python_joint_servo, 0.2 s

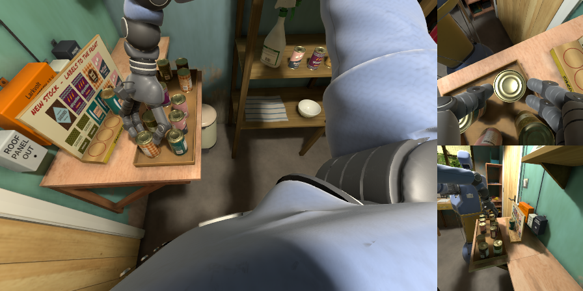R joints 108 34 -96 130 -59 27 157, 487 37 92, -27 35 -90, 79 61 -1, 53, tips 0 -38 176, 15 37 178, -15 38 178. Torso joints 548. Base. Camera 119 -34 500, 49 -23 -84, -42 -91 0
arm.servo_j([1.893, 0.592, -1.682, 2.270, -1.025, 0.463, 2.743])
arm.gripper.move(0.053)
arm.move_thumb(0.000, -0.038, 0.176)
arm.move_index(0.015, 0.037, 0.178)
arm.move_middle(-0.015, 0.038, 0.178)
torso.move(0.548)
base.move(0.000, 0.000, 0.000)

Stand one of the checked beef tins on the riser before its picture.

arm.servo_j([1.886, 0.592, -1.686, 2.271, -1.025, 0.452, 2.739])
arm.gripper.move(0.054)
